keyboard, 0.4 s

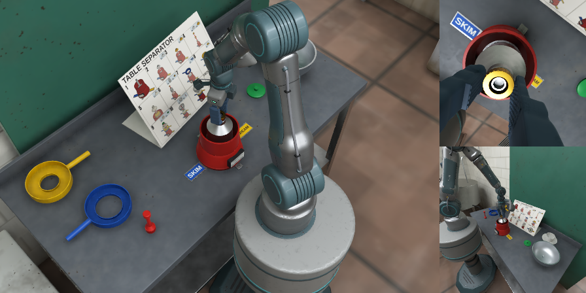R 2 1231 993, 1 100 7, 37 -7 93, 36. Base. Camera 1442, 0 82 57, 100 0 0

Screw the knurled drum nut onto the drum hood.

> a7 f1 w5 i1 q22 z10
